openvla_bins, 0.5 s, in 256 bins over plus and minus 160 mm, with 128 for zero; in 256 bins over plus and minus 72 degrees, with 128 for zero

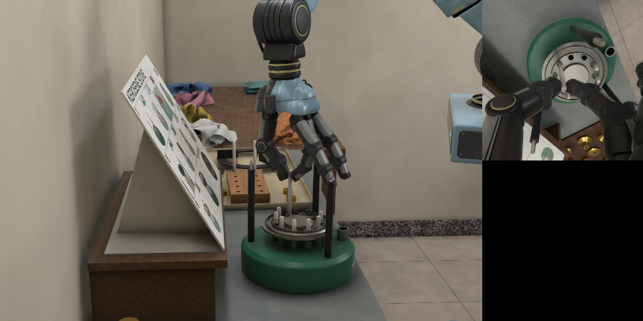R 92 17 1266, 7 97 25, 84 8 -54, 3, tips 0 -13 176, 30 99 175, 0 13 178, -30 99 175. Base. Camera 1369, 0 -96 -29

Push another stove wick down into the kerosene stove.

128 174 142 128 128 128 0 128 125 129 128 128 128 128 132 130 128 128 128 128 128 128
